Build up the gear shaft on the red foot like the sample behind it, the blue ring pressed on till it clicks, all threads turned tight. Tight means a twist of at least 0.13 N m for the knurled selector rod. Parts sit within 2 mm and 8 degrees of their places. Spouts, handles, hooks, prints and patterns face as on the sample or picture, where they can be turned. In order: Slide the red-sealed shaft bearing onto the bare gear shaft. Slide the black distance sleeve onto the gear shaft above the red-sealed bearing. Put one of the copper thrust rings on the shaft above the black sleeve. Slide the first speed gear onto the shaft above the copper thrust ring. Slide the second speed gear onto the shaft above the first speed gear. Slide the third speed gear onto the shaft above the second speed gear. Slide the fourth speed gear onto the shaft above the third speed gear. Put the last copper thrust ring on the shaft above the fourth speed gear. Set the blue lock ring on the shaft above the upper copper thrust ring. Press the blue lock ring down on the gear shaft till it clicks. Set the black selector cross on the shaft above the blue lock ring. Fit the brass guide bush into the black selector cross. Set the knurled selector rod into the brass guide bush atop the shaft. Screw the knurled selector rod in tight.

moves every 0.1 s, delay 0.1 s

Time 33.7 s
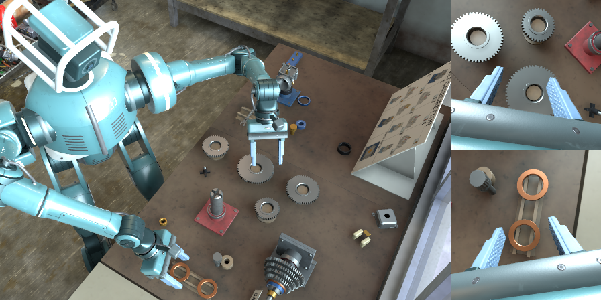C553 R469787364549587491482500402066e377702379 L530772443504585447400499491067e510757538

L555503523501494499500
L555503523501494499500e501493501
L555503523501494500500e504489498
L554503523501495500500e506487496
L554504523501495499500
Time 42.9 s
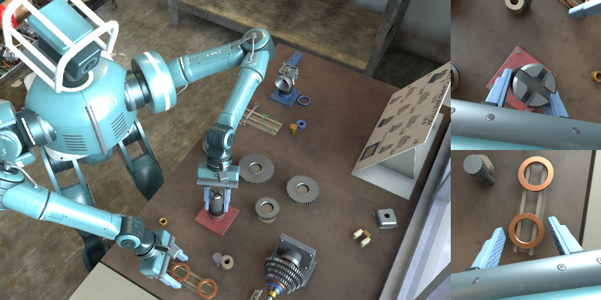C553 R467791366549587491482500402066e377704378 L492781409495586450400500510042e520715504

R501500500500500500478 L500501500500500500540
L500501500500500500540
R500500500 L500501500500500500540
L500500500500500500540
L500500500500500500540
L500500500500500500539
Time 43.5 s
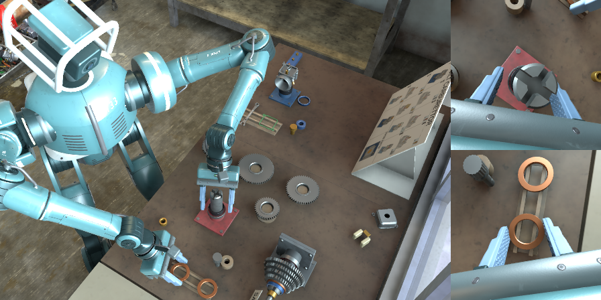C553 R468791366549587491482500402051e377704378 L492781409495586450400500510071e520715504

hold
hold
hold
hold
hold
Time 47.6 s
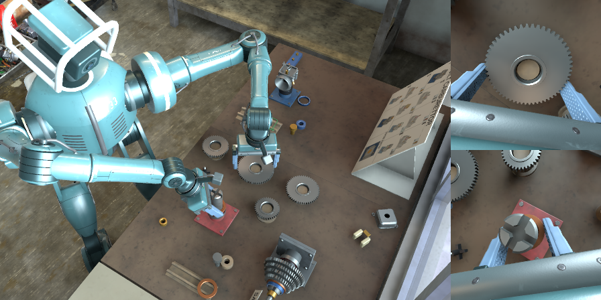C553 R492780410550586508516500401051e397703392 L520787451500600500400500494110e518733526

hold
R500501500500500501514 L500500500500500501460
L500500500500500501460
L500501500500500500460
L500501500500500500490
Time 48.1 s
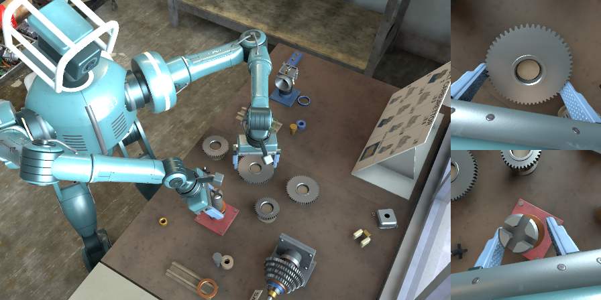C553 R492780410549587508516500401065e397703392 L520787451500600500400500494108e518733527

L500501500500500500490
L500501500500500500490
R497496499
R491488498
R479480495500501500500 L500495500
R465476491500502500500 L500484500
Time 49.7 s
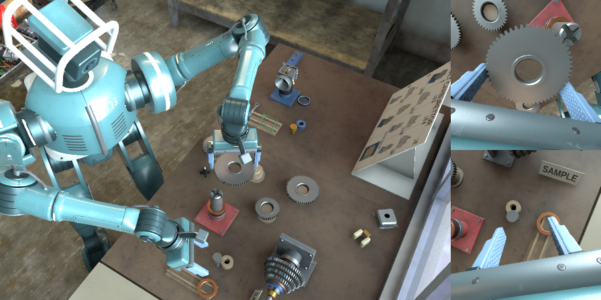C553 R485770363550587503504501400065e384710378 L502755427500600501400500493108e514701503

R506532476499503499500e511523498 L475508466
R503530489499502499500e506517498 L480506473
R501520497 L487504483
R500509501500501500500 L495501493
hold
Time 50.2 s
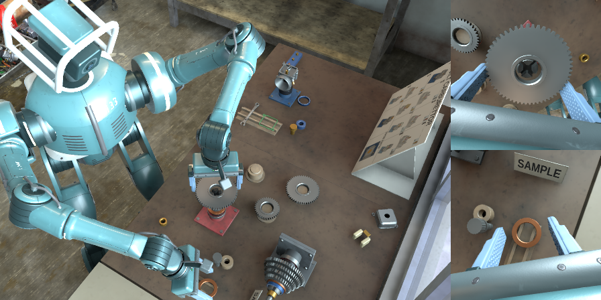C553 R487784354550587500500500400065e389722377 L491759412500600500400500492108e509695485

L501498500
hold
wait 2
R499499500
hold
R500499500
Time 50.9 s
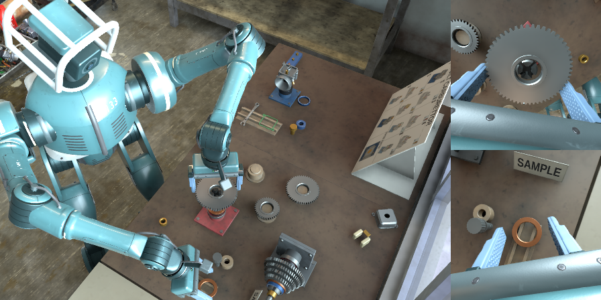C553 R486784354550587500499500400065e389721376 L491759412500600500400500492108e509695485

hold
hold
L500500503
L499503505
L499504506
L499504506
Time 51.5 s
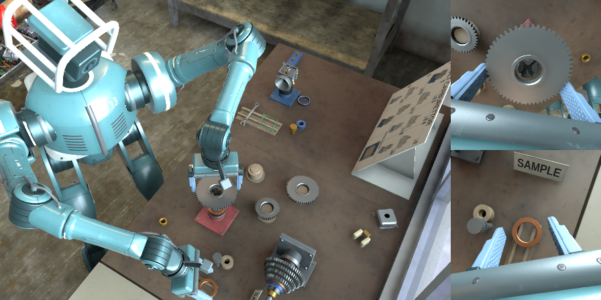C553 R486784354550587500500500400065e389721376 L491760414500600500400500492108e510695486

L500506504
L500509501
L500516500
L499523501e506510495
L500529501
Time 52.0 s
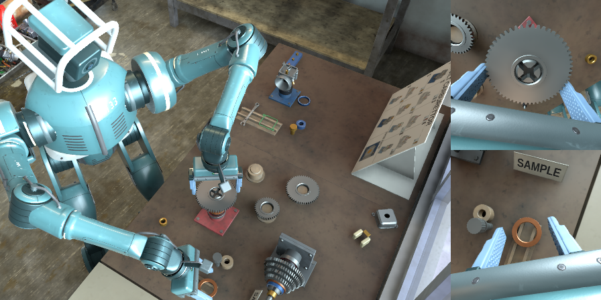C553 R486784354550587500499500400065e389721376 L491767415500600500400500492108e511697486

L499530501
L499524501
L499515501
L499506501
hold
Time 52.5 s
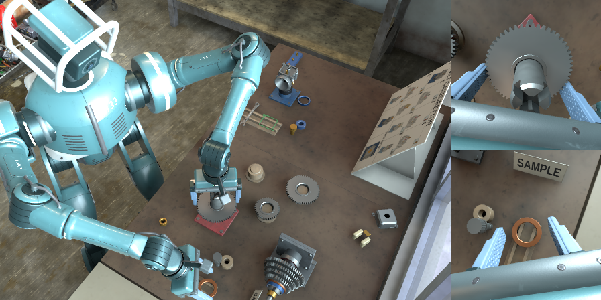C553 R486784354550587500500500400065e389721376 L491779415500600500400500492108e513701483

hold
L500502501501500500510
hold
hold
hold
L500495502
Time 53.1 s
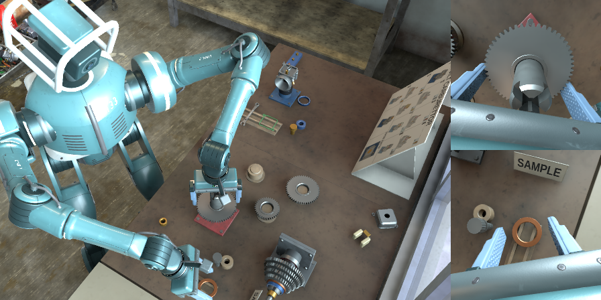C553 R486784354550587500500500400065e389721376 L491780415500600500400500492110e513702483

L499486505499501500500
L499473508496502500500
L500460512494503500500
L508457513492504500500e504502539
L523464513490505500500
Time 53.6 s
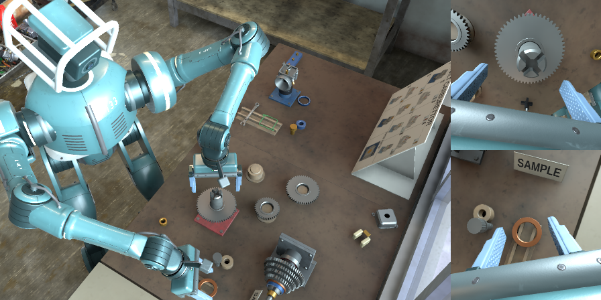C553 R486784354550587500500500400065e389721376 L492764420500600492400500496110e514700496

L538480511489505500500
L547497507490505501500
L551507504492504501500
L553511504492504500500
L553511504491504500500
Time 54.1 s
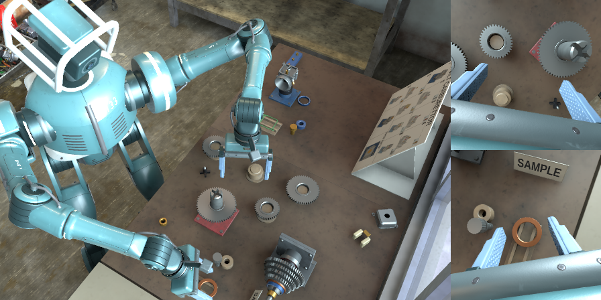C553 R486784354550587500500500400065e389721376 L513761424498597476400499504110e518711511

L553511505491504500500
L553510505492504500500e503522511
L552510504492504501500e503519506
L550513504491505501500
L547517503490505500500
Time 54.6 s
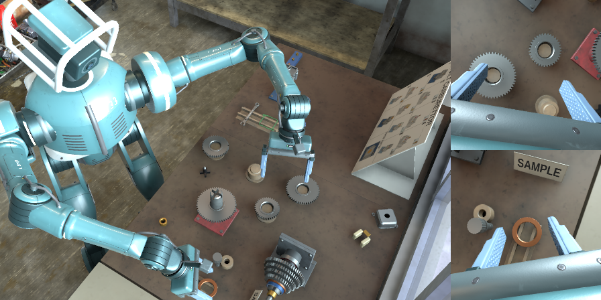C553 R486784354550587500499500400065e389721376 L542767427494592461401498512110e520724518

L536520502491504500500
L520522501494503500500
L508517501497501500500
L502508500
hold
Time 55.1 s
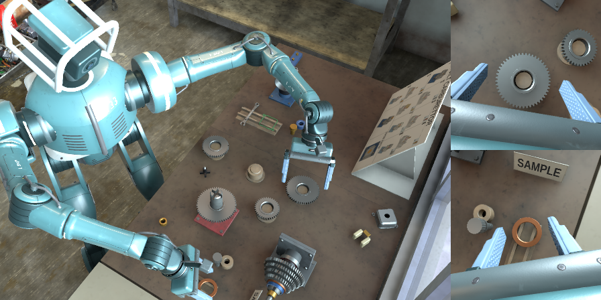C553 R486784354550587500500500400065e389721376 L555777428491587451402500518110e520728519

hold
hold
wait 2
L499500500
hold
hold
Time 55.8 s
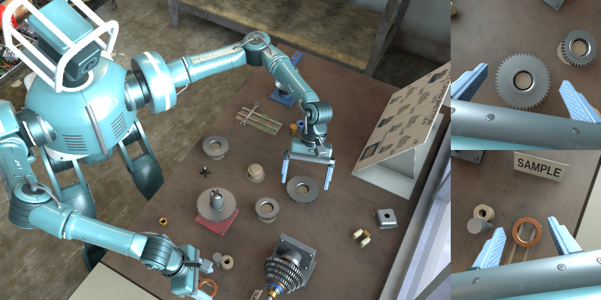C553 R486784354550587500500500400065e389721376 L554777428491587451402500518110e520728519

hold
L500505500499501500500
L499511500
L499515501
L500515500
L500514500
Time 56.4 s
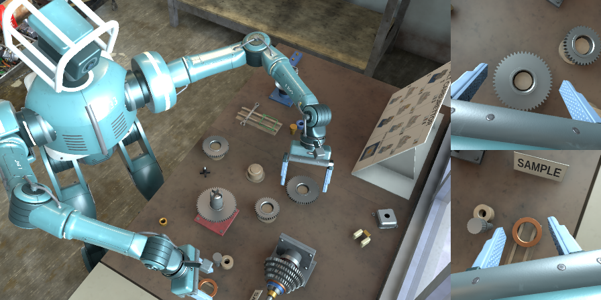C553 R486784354550587500500500400065e389721376 L554781428491586451402500519110e520729519

L500511500
L500506500
hold
hold
hold
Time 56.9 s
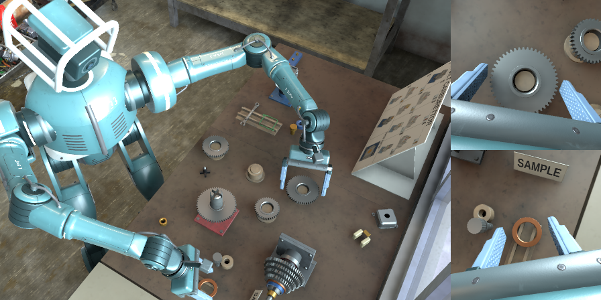C553 R486784354550587500500500400065e389721376 L554785428491586451402500519110e521730519

L500500500500500500460
L500500500500500500460
L500500500500500500460
L500500500500500500460
L500500500500500500490
L500500500500500500490
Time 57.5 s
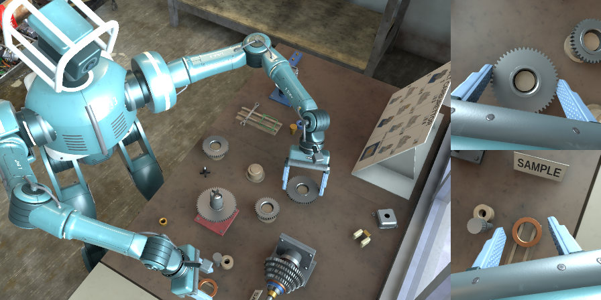C553 R486784354550587500500500400065e389721376 L554785428491586451402500519097e521730519

L500500500500500500490
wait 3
L500494500
L500483500
L492470497
L477461494
L464461491
L458464488
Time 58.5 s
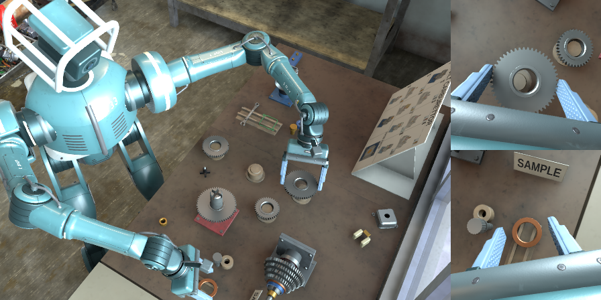C553 R487784354550587500500500400065e389721376 L550775427491587451402500518097e520729520

L455467487e499494499
L454467488
L453470488
L451475487500500500500
L451484486
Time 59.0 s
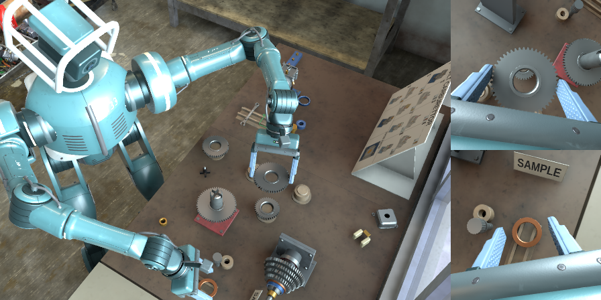C553 R487784354550587500500500400065e389722376 L526758420491586451402500518097e519724520

L453493487
L455501488e500488487
L455507488
L460509489
L468507491
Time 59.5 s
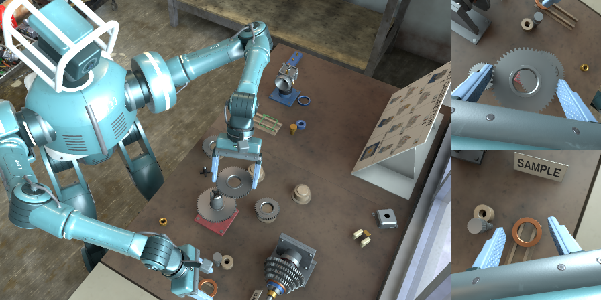C553 R487784354550587500499500400065e389721376 L501755413491587451402500518097e518715513

L479504495
hold
L498499500
hold
L500499500
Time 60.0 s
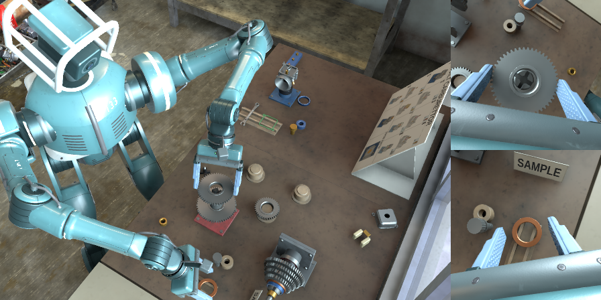C553 R486784354550587500500500400065e389721376 L491757410491587451402500518097e518710509

L501501500
L501504499
L500507499
L500508500
L500511500
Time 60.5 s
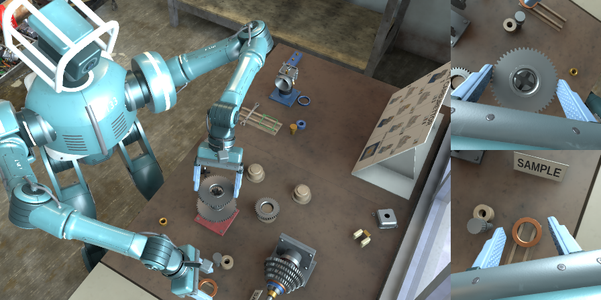C553 R486784354550587500500500400065e389721376 L491760409491587451402500518097e518711508

L500516500
L500522500
L500526501
L500523501
L500517500
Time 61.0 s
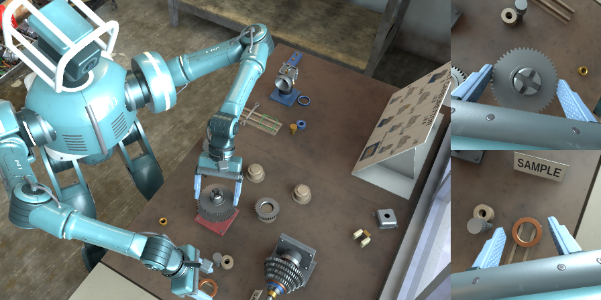C553 R486784354550587500499500400065e389721376 L491771409491587451402500518097e519713507

L499508500
L500503501
hold
hold
hold
L500502500500500500514
